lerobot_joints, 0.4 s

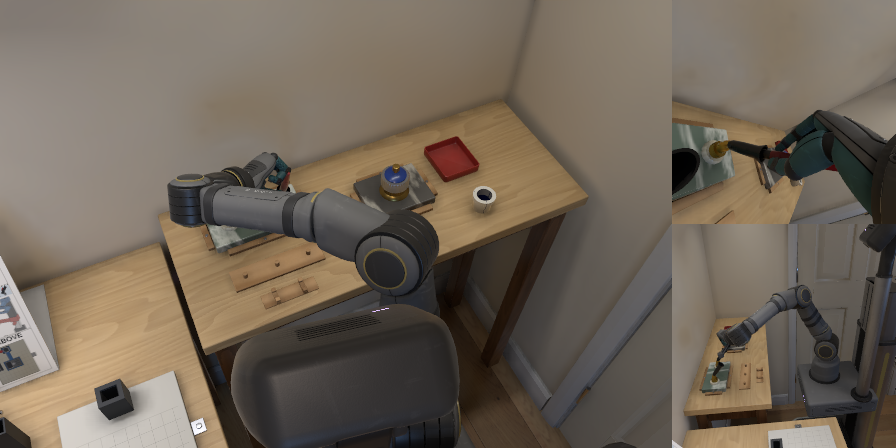R joints 21 26 63 93 -81 100 97, 495 36 125, 3 -46 -89, 57 -72 39, 4, tips 13 27 104, 13 50 106, 6 37 57. Torso joints 349. Base. Camera -182 220 941, 55 -23 -80, -41 -91 -2
{"j1.pos": 21.3, "j2.pos": 25.9, "j3.pos": 62.8, "j4.pos": 92.6, "j5.pos": -80.7, "j6.pos": 100.4, "j7.pos": 96.6, "grip.pos": 5, "thumb_x.pos": 12.7, "thumb_y.pos": 27.2, "thumb_z.pos": 104.2, "index_x.pos": 13.4, "index_y.pos": 50.0, "index_z.pos": 105.9, "middle_x.pos": 5.7, "middle_y.pos": 36.9, "middle_z.pos": 57.5, "t1.pos": 349.0, "forward.pos": 0.0, "left.pos": 0.0, "turn_left.pos": 0.0}

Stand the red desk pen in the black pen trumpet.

{"j1.pos": 21.3, "j2.pos": 25.9, "j3.pos": 62.8, "j4.pos": 92.6, "j5.pos": -80.7, "j6.pos": 100.5, "j7.pos": 96.5, "grip.pos": 15, "thumb_x.pos": 12.8, "thumb_y.pos": 20.0, "thumb_z.pos": 104.2, "index_x.pos": 12.5, "index_y.pos": 58.2, "index_z.pos": 105.7, "middle_x.pos": 5.7, "middle_y.pos": 37.0, "middle_z.pos": 59.5, "t1.pos": 349.0, "forward.pos": 0.1, "left.pos": 0.0, "turn_left.pos": 0.0}
